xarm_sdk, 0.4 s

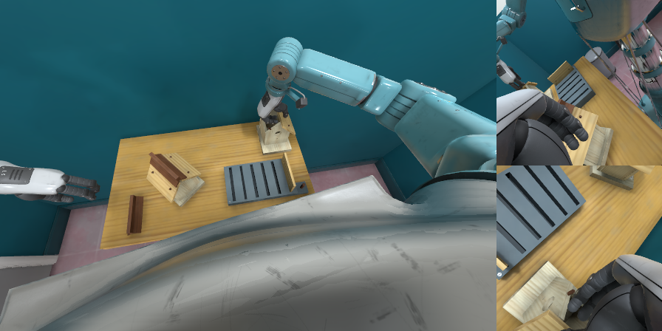R 455 -242 185, 8 -61 -79, 21 79 -58, 22, tips 15 28 125, 21 65 126, 4 65 125. L 328 338 239, 0 0 -100, 10 99 0, 38, tips 15 -20 124, 21 -73 125, 4 -73 125. Base. Camera 95 -18 652, 42 -13 -90, -29 -96 0
right.set_servo_cartesian([455.5, -241.8, 185.1, -143.7, 10.9, 173.3])
right.set_gripper_position(197)
right.move_thumb(15.3, 28.2, 124.5)
right.move_index(21.1, 65.4, 125.6)
right.move_middle(3.8, 65.4, 125.1)
left.set_servo_cartesian([327.6, 338.3, 238.6, -179.8, 0.0, 174.0])
left.set_gripper_position(335)
left.move_thumb(15.3, -20.3, 124.3)
left.move_index(21.1, -73.1, 125.4)
left.move_middle(4.2, -73.1, 125.2)
base.move(0.0, 0.0, 0.0)

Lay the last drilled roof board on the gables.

right.set_servo_cartesian([353.1, -234.3, 154.2, -158.4, 26.1, 175.7])
right.set_gripper_position(196)
right.move_thumb(15.1, 27.8, 124.5)
right.move_index(21.6, 65.2, 125.6)
right.move_middle(3.8, 65.7, 125.1)
left.set_servo_cartesian([327.2, 338.4, 238.8, -179.9, 0.0, 174.0])
left.set_gripper_position(336)
left.move_thumb(15.3, -20.2, 124.3)
left.move_index(21.1, -73.8, 125.5)
left.move_middle(4.2, -73.1, 125.4)
